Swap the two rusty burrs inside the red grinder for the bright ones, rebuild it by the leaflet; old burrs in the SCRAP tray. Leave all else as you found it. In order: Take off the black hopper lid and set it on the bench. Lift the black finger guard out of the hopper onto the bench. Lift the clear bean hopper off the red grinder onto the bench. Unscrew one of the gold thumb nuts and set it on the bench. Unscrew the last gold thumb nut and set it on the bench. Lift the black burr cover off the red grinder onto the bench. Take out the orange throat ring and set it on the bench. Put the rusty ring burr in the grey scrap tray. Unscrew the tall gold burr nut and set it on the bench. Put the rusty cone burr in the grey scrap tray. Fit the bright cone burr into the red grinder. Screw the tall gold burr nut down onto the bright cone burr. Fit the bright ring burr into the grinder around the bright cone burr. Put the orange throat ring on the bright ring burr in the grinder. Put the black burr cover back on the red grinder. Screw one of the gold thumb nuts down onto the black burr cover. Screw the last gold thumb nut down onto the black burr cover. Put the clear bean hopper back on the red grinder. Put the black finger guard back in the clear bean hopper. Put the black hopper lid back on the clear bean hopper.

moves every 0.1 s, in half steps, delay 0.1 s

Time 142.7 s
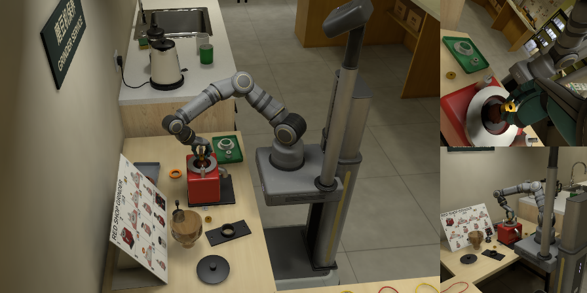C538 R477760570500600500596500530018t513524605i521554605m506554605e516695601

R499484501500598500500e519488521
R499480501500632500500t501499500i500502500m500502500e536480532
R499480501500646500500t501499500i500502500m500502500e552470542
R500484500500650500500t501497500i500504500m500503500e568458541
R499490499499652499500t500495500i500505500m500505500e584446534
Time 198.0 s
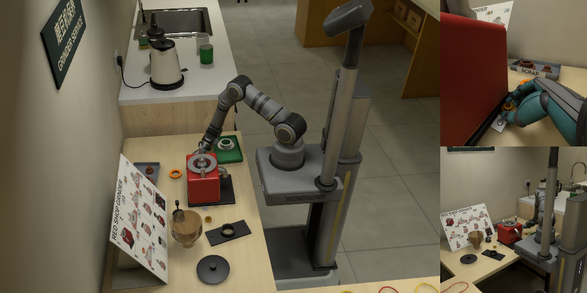C538 R468806596511571430402496481016t513526604i521552605m505555605e516707614

R495460527
R496460525t501513496i498492497m500493497
R496472520
R498484510t502516495i498491497m500492497
R498494504t502518494i498490497m500492497
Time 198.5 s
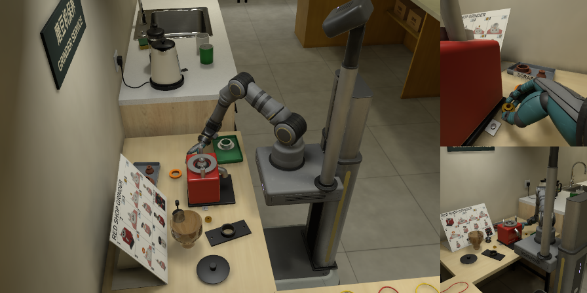C538 R467800601510571431402496481016t512525605i520552605m505555605e518703613

Rt502519494m500491497
hold
hold
R495482515503506497500
R489464532507516496500
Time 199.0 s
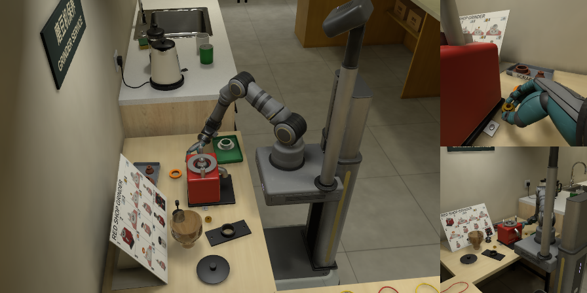C538 R467800601510571431402496481016t512525605i520552605m505555605e518703613

R473446553517540495500e524438473
R455440561526566492500
R440444561533590491500
R431450556536604489500
R429456553537610484500
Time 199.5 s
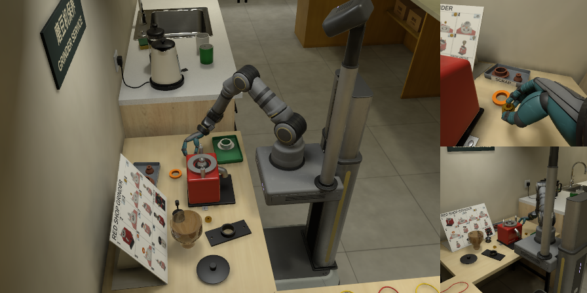C538 R459790612489581442402500519016t512525605i520552605m505555605e524688605

R429460550536610477500
R429462550531610471500
R430462548527608464500
R430462557527602456500e443536427
R438462569530588442500e433566478
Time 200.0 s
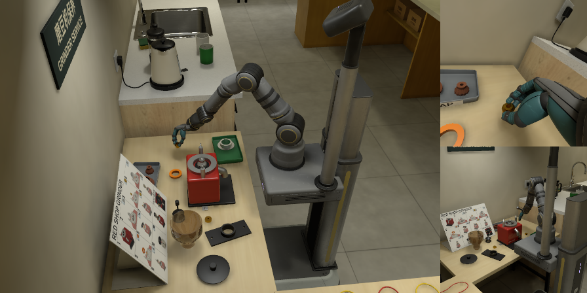C538 R444782625475594479443503582016t512525605i520552605m505555605e521684586

R467470585537556425500e427588521
R501484595540520411500
R535498593540482405500
R553512590542458407500
R565532584546446411500
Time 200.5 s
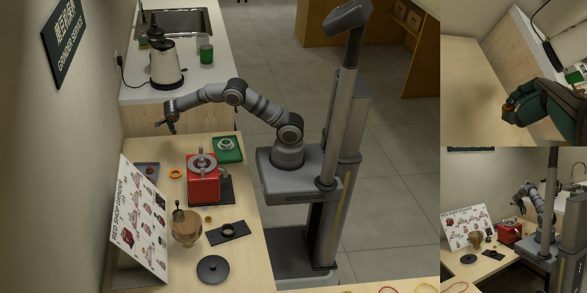C538 R443778643526596508466501594016t512525605i520552605m505555605e509701591

R565550576547444421500
R549544553536458445500
R527526529
R508508509
Rt501513496i499492497m500494498
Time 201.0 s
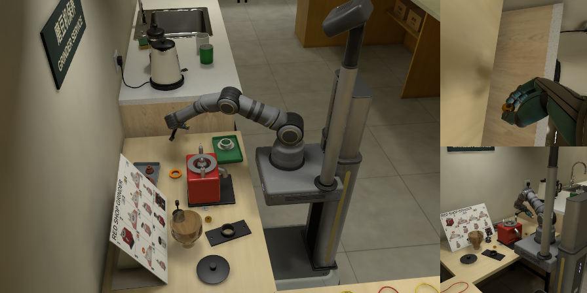C538 R454785656556571542440500580016t512525605i520552605m505555605e505707590

hold
hold
R500522500
R500548500
R500578500e480554499
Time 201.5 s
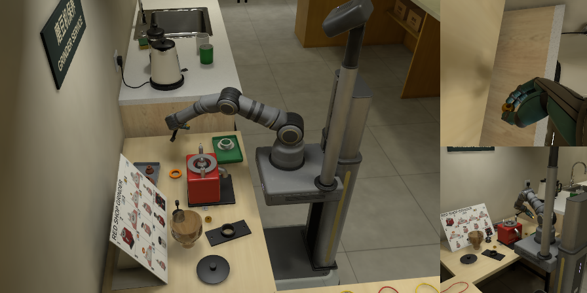C538 R454786656556571543440500580016t512525605i520552605m505555605e505709590

R500590500e479564498
R500586500
R500570500t501514496
R500544500
Rt501513496
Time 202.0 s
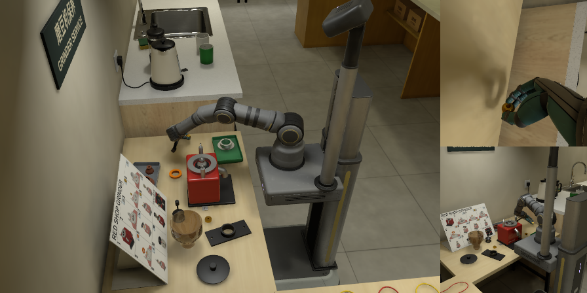C538 R454803656556571542440500580016t512525605i520552605m505555605e501721590

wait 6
R500498500
hold
hold
R501504499
R501510499501502499500
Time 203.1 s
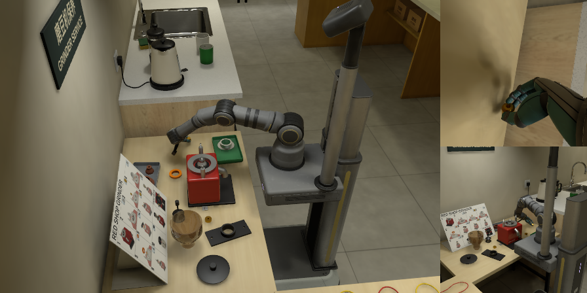C538 R454804656556571542440500580016t512525605i520552605m505555605e501721590

hold
R500506500
hold
hold
Rt501510497i499494498m500495498
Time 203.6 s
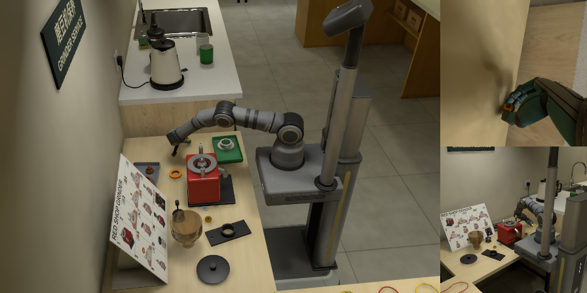C538 R454806656557570542441500580016t512525605i520552605m505555605e501723590

Rt500504499i500498499m500498499
Rt500499500i500501500m500501500
Rt500499500i500502500m500502500
Rt500498500i500502500m500502500
Rt500498500i500502500m500502500
Rt500495500i500507500m500505500
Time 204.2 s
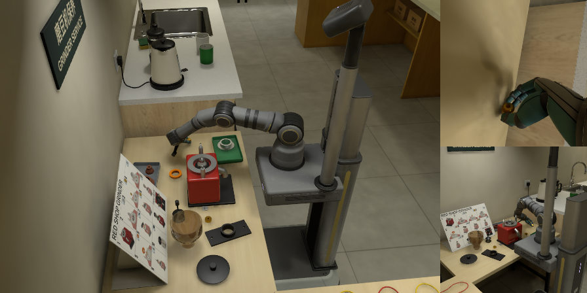C538 R454806656557570542441500580021t512522605i520554605m505557605e501723590

Rt500492500i500510500m500508500
Rm500505500
Rt501496500
Rm501501500
hold
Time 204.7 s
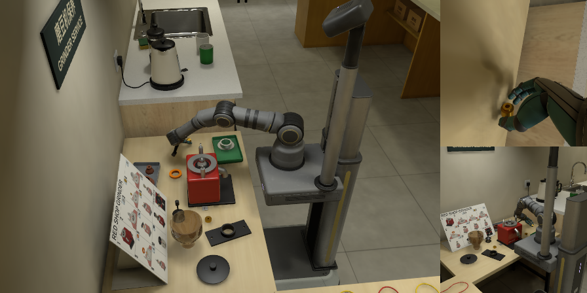C538 R454806656557570542441500580038t513514605i520564605m505564605e501723590

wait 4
R503494503491500511500
R504488504481500526500
R508482506467502544500
R510482507458504558500
R512482508451506568500
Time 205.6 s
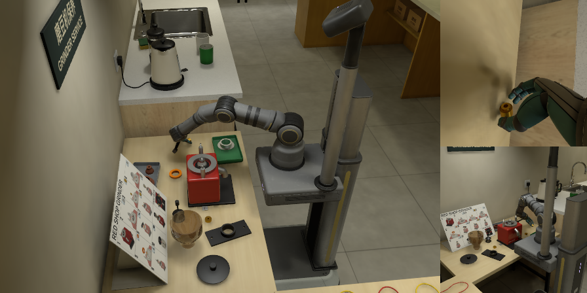C538 R454805657545583534441499581038t513514605i520564605m506564605e504712593

R514486509446506574500
R517490509445504576500
R517496509445504579500
R517502509445504579500e527484541
R515508508445504579500e525502556
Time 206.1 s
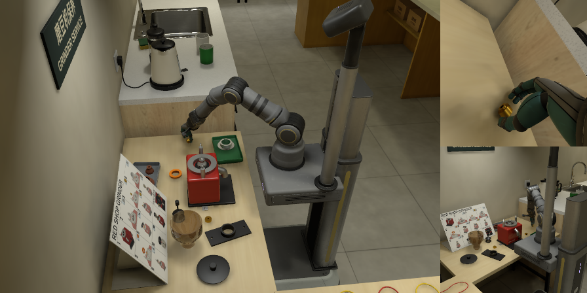C538 R456803657496600498444499583038t513514605i520564605m506564605e512700600

R514510509449506577500e527520576
R512514510452504575500
R510516507459504565500
R508516506468502551500
R504512502480502532500
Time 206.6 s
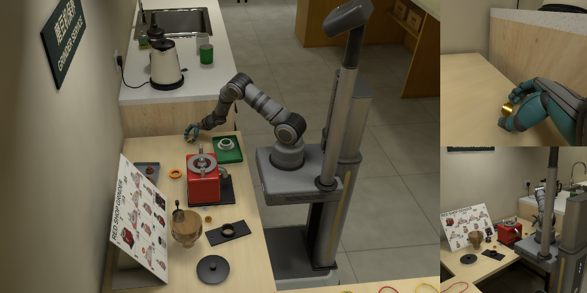C538 R457805658448579467447500585038t513514605i520564605m506564605e517706615

R501506501
hold
R500500500499500501500
hold
hold
Rt500506500i500495500m500495500
